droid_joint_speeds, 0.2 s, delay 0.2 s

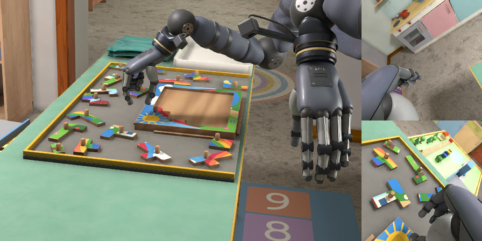R joints 9 26 -12 112 18 -78 23, 516 -248 80, 0 4 -100, 100 -2 0, 17, tips 15 25 125, 15 69 125, 6 44 74, -9 40 66, -21 39 59. L joints 82 86 -90 135 55 -109 127, 359 430 231, 0 0 -100, -17 -99 0, 96, tips 15 12 123, 21 -106 124, 4 -106 125, -13 -107 122, -28 -104 102. Torso joints 721. Base. Camera 707 1185 595, -19 -91 -37, -98 19 5

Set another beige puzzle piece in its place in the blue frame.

[0.52, -0.46, -0.30, -0.65, -0.43, -0.01, 0.20, 0.83, 0.000, 0.000, 0.000, 0.000, 0.000, 0.000, 0.000, 0.000, 0.000, 0.000, 0.000, 0.000, 0.000, 0.000, 0.000, 0.00, 0.00, 0.00, 0.00, 0.00, 0.00, 0.00, 0.00, 0.000, 0.000, 0.000, 0.000, 0.000, 0.000, 0.000, 0.000, 0.000, 0.000, 0.000, 0.000, 0.000, 0.000, 0.000, 0.000, 0.000, 0.000, 0.00]
